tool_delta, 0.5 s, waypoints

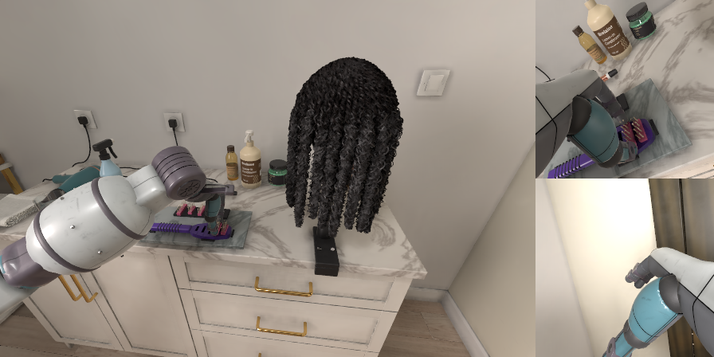R 582 -72 119, 20 58 79, 90 -42 8, 119, tips 21 -14 152, 30 130 154, 6 130 155. L -148 428 521, 0 100 1, -5 1 -100, 19, tips 21 -29 153, 23 -83 154, 9 -53 89. Base. Head 6 29. Camera 483, 0 48 88, 100 0 0

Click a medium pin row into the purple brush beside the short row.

R500500500 L500500500500500500481t505463488i506536486m500500492 B500500500
